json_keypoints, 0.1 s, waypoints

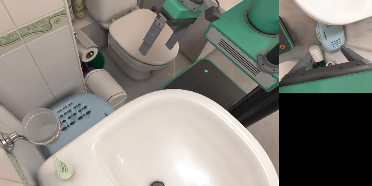R 182 457 889, 5 39 -92, 6 92 39, 110. Camera -53 802 1364, 28 -38 -88, -64 -76 12
{"arm": {"points": [175.5, 410.6, 999.8, 178.3, 397.5, 864.0, 185.7, 516.9, 914.9]}}

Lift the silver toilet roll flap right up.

{"arm": {"points": [222.9, 381.2, 963.6, 228.5, 383.6, 827.3, 237.7, 496.2, 891.7]}}
